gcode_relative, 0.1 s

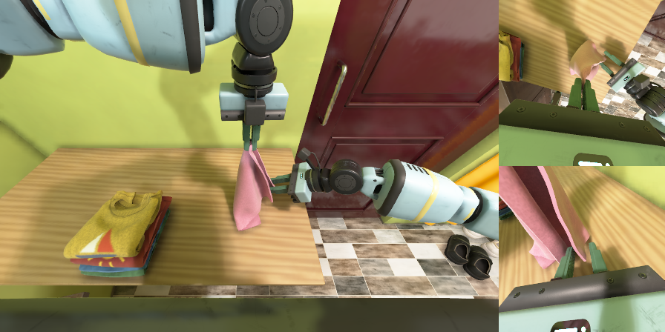R 495 -71 61, 25 80 -55, 95 -31 0, 28. L 465 -2 258, 0 4 -100, 9 -100 -4, 4. Base. Head 0 48. Camera 186 0 495, 67 0 -74, 0 -100 0

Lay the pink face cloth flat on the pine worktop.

T1 G91 G1 X-0.1 Y2.6 Z-1.7
T2 G91 G1 X0.0 Y0.0 Z0.0 A0.0 B0.0 C0.0 S4.0
